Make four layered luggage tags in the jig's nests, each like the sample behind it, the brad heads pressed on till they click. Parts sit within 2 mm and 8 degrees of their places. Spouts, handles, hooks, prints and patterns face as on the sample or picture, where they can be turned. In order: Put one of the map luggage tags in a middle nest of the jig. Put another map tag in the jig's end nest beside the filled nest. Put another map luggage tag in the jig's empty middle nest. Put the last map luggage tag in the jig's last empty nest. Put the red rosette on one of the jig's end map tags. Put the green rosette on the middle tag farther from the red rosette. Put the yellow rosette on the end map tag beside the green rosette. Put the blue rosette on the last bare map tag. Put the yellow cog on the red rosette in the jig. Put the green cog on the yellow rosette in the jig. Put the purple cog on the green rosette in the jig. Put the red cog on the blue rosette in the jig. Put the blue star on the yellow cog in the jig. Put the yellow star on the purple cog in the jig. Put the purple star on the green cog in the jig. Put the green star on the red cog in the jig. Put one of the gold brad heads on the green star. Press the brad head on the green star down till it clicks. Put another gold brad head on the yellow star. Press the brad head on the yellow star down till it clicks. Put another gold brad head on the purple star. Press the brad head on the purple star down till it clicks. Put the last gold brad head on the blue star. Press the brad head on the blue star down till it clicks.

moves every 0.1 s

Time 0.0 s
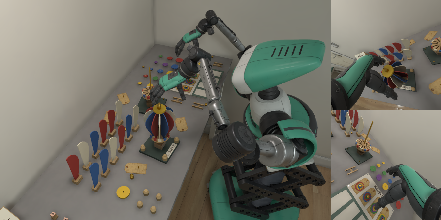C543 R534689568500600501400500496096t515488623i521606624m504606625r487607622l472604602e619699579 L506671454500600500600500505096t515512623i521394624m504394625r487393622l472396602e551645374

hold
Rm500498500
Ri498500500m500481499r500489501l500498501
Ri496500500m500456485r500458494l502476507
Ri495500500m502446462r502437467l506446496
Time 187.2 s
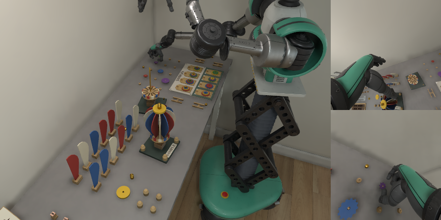C543 R489735626501600499421501562019t517523606i517570607m507544574r490540566l479539559e588669587 L495606516500600500599500488096t515512623i521394624m504394625r487393622l472396602e535600440

hold
hold
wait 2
R500503499
R500507499500500499500
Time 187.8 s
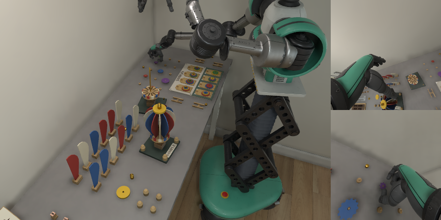C543 R489736625501600499421501562019t517523606i517570607m507544574r490540566l479539559e588669587 L495606516500600500599500488096t515512623i521394624m504394625r487393622l472396602e535600440

R500510499
R500509500
R500508500
R500506500t500503500i500497500
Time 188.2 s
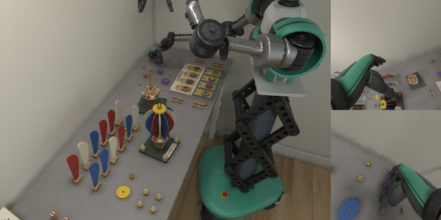C543 R489740625501600499421502562019t517523606i517570607m507544574r490540566l479539559e586668586 L495606516500600500599500488096t515512623i521394624m504394625r487393622l472396602e535600440

R500504500t500505500i500495500
R500502500
Rt500503500i500495500
Ri500495500
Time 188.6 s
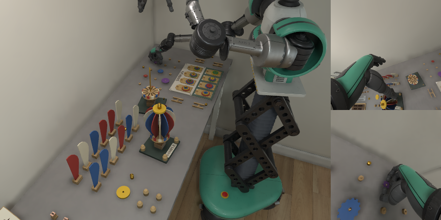C543 R489741626501600499421501562011t517528606i518564608m507544574r490540566l479539559e585668586 L495606516500600500599500488096t515512623i521394624m504394625r487393622l472396602e535600440

Rt500502500i500495500
Rt500499500i500499500
Rt500502498i500498498m500500499r500500499
Rt500504498i501495497m500500497r500500497l500500498
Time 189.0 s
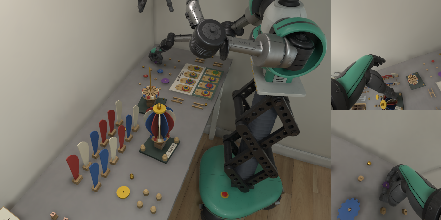C543 R489741626501600499421501562010t517528606i518563608m507544573r490540565l479539559e585668586 L495606516500600500599500488096t515512623i521394624m504394625r487393622l472396602e535600440

Rt500505498i501494497l501500497
Rt500506498i501492497m500500497r500500497
R501498500m500500497r500500497l501501497
R500496500m500500497
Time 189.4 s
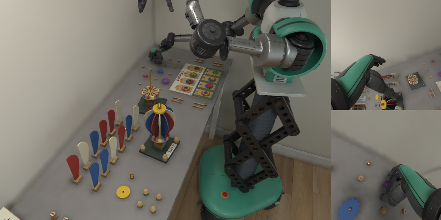C543 R489740626501600499421501562010t517529607i518563608m507544569r490540561l479539555e586668586 L495606516500600500599500488096t515512623i521394624m504394625r487393622l472396602e535600440

R500494500m500500497r500500497l500500498
R502487499m500500497l500500498
R507479498m500500497r500501497l500501498
R518474495
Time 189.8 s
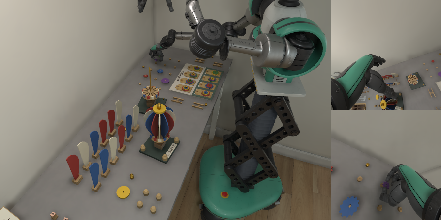C543 R490734625501600500421501562010t517529607i518563608m507544565r490541558l479540553e589669587 L495606516500600500599500488096t515512623i521394624m504394625r487393622l472396602e535600440

R533473491499500500500m500500497r500501498l500501499
R545477486
R552482484499500501500e559508513
R556488483m500501500r500501499l500501499
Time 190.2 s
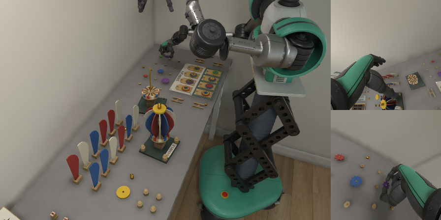C543 R508725619500600500422500562010t517529607i518563608m507544563r490541557l478541552e609674592 L495606516500600500599500488096t515512623i521394624m504394625r487393622l472396602e535600440

R557493483
R557496483498500499500
R556498484
R557499484
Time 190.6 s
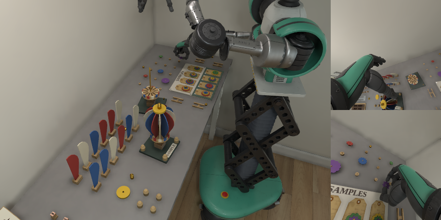C543 R530723612500600499421501562010t517529607i518563608m507545563r490542556l478542551e633673592 L495606516500600500599500488096t515512623i521394624m504394625r487393622l472396602e535600440

R557500483499500500500
R557500484
R557501484499500500500
R557502484499500500500
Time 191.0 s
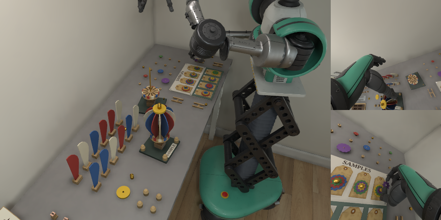C543 R553724605499600498421501562010t517529607i518563608m507545563r490542556l478542551e656667586 L495606516500600500599500488096t515512623i521394624m504394625r487393622l472396602e535600440

R556504483
R555507484e547469475
R553513484499500500500
R543518487
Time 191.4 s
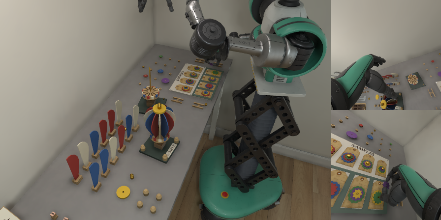C543 R575727598499600497421501561010t517529607i518563608m507545563r490542556l478542551e675655575 L495606516500600500599500488096t515512623i521394624m504394625r487393622l472396602e535600440

R528522491
R514520496
R505514499500500500500
R500507500
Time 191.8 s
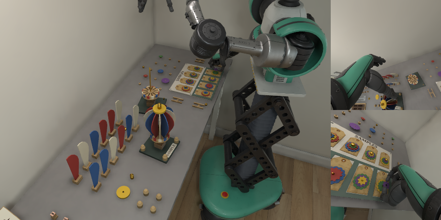C543 R580734596498600497421501561010t517529607i518563608m507545563r490542556l478542551e679653569 L495606516500600500599500488096t515512623i521394624m504394625r487393622l472396602e535600440

R499503500
R500501500
hold
R500500500
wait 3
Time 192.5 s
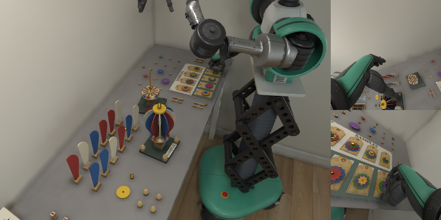C543 R580735596498600497421501561010t517529607i518563608m507545563r490542556l478542551e678654569 L495606516500600500599500488096t515512623i521394624m504394625r487393622l472396602e535600440

R499500500500500499500
R499502500500501497500
R499503500
R499503500500500498500
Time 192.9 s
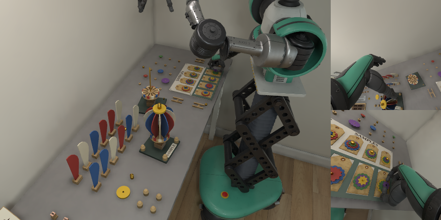C543 R580736596501600497422503562010t517529607i518563608m507545563r490542556l478542551e677655569 L495606516500600500599500488096t515512623i521394624m504394625r487393622l472396602e535600440

R500504500
R500505500
R500504500
R500502500
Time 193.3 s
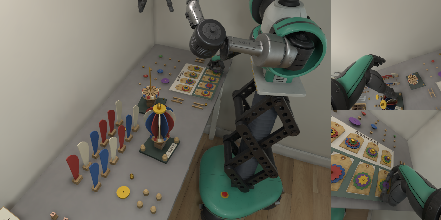C543 R580737596502600497421503562010t517529607i518563608m507545563r490542556l478542551e676656569 L495606516500600500599500488096t515512623i521394624m504394625r487393622l472396602e535600440

R500502499
R501503499
hold
hold
hold
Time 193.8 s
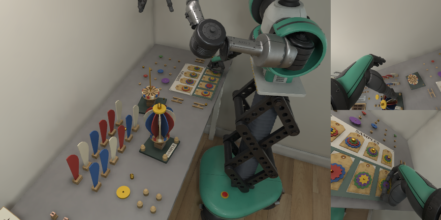C543 R580738596502600497421503562010t517529607i518563608m507545563r490542556l478542551e676656569 L495606516500600500599500488096t515512623i521394624m504394625r487393622l472396602e535600440

R500500500t500503498i500496499
R500501500t501500500i500499500
Rt500499500i500501500
Rt500498500i500502499
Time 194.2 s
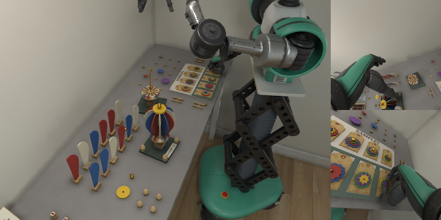C543 R580739596502600497421503562011t518528607i518563609m507545563r490542556l478542551e676656569 L495606516500600500599500488096t515512623i521394624m504394625r487393622l472396602e535600440

Rt499497500i500503500
Rt499496500i499506500m500499505r500499504l500498504
Ri499504500m500500506l500499503
Rm500500506r500499507l501498506
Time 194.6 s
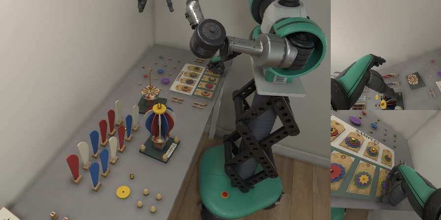C543 R580739596502600497421503562018t517524607i517569608m507545568r490541560l478540554e676656569 L495606516500600500599500488096t515512623i521394624m504394625r487393622l472396602e535600440

Rt500500499m500500505l501499504
Rm500499505r500499504l501499504
Rr500500502
R500498500r500500502
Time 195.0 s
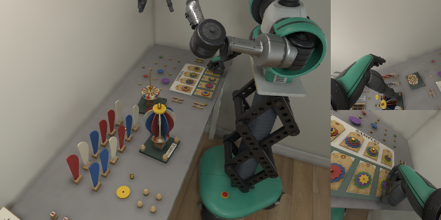C543 R580739596502600497421503562017t517524606i517569608m507544574r490540565l479539559e676656569 L495606516500600500599500488096t515512623i521394624m504394625r487393622l472396602e535600440

R500496500l500500501
R500494500
R499492500
R496487502t500499500i500501499
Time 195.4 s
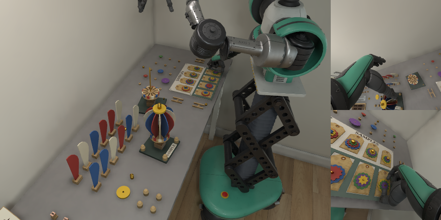C543 R580736596502600497421503562017t517524606i517569608m507544574r490540566l479539560e677655569 L495606516500600500599500488096t515512623i521394624m504394625r487393622l472396602e535600440

R491482505
R480480511i500501500
R466483519501500500500e477514527
R455488524e466520533
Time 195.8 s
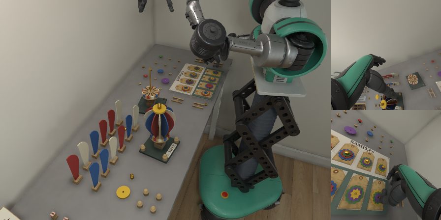C543 R572729600502600497421503562019t517523606i517570608m507544574r490540566l479539560e673657576 L495606516500600500599500488096t515512623i521394624m504394625r487393622l472396602e535600440

R451494527
R451497527
R451498527
R451499526
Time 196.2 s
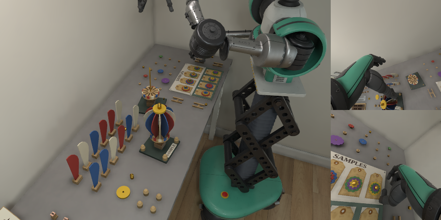C543 R550728613502600497422503562019t517523606i517570608m507544574r490540566l479539560e656666588 L495606516500600500599500488096t515512623i521394624m504394625r487393622l472396602e535600440

R451499526501500501500
R451500526
R451500526
R451500527501500500500
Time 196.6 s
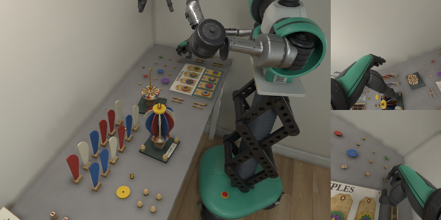C543 R533728623502600498422503562019t517523606i517570608m507544574r490540566l479539560e636670595 L495606516500600500599500488096t515512623i521394624m504394625r487393622l472396602e535600440

R451500526
R450499526501500501500
R450500526
R451502526502500501500
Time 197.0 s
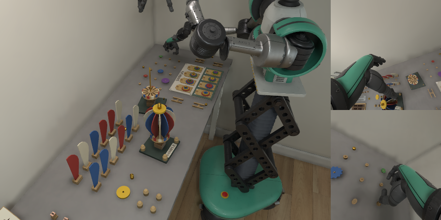C543 R513727634502600498422503562019t517523606i517570608m507544574r490540566l479539560e614670598 L495606516500600500599500488096t515512623i521394624m504394625r487393622l472396602e535600440

R453506525
R460510520
R472515514
R485516507
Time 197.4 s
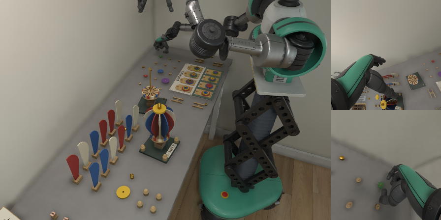C543 R497731644502600498422502562019t517523606i517570608m507544574r490540566l479539560e592665596 L494606516500600500599500488096t515512623i521394624m504394625r487393622l472396602e535600440

R495513502
R500508499501500501500
hold
R500502499
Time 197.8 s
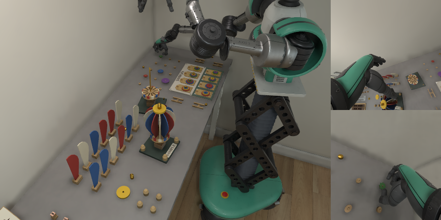C543 R496735644501600499422501562019t517523606i517570608m507544574r490540566l479539560e589664595 L495606516500600500599500488096t515512623i521394624m504394625r487393622l472396602e535600440

hold
hold
hold
R501500500
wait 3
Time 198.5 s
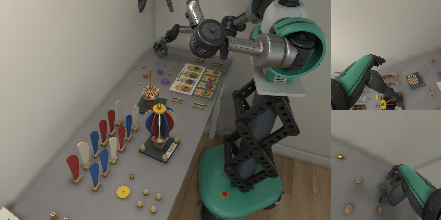C543 R496735644501600499422501562019t517523606i517570608m507544574r490540566l479539560e589664595 L495606516500600500599500488096t515512623i521394624m504394625r487393622l472396602e535600440

R500503499500499500500
R501506499
R501509499
R500510499
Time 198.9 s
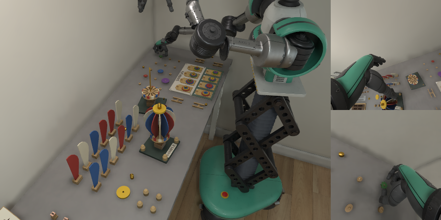C543 R496738644501600499421501562019t517523606i517570608m507544574r490540566l479539560e589664594 L495606516500600500599500488096t515512623i521394624m504394625r487393622l472396602e535600440

R500509499
R500506500t500503500i500497500
R500503501t501505500i501495500
R500502500i501495500
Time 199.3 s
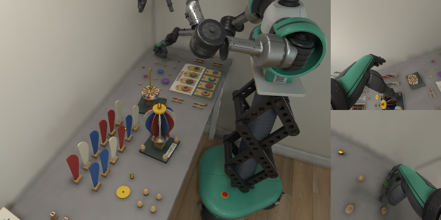C543 R496740644501600499421501562013t517527606i517567608m507544574r490540566l479539560e587664593 L495606516500600500599500488096t515512623i521394624m504394625r487393622l472396602e535600440

Ri500495500
Rt500502500i500495500
Ri501495500
Rt499499500i500499499
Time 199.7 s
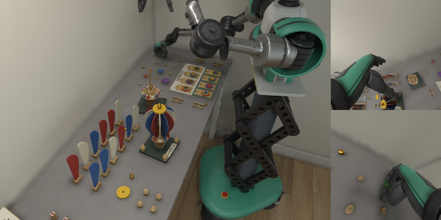C543 R496740644501600499421501562010t517528607i518563609m507544574r490540566l479539560e587664593 L495606516500600500599500488096t515512623i521394624m504394625r487393622l472396602e535600440

Rt500501499i501497498r500500499l500500499
Rt500503498i501495497m500500497r500500497l500500498
Rt501505498i501494497l501500497
Rm500500497r500500497
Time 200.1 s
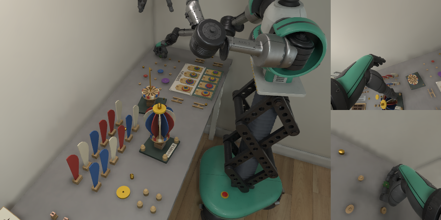C543 R496740644501600499421501562010t518529606i518564608m507544571r490540563l479539557e587664593 L495606516500600500599500488096t515512623i521394624m504394625r487393622l472396602e535600440

R500498500t500504498i501493497m500500497r500500497l501501497
R500496500m500500497r500500497
R500493500m500500497r500500497l500500498
R502488498m500500497r500500497l500500498
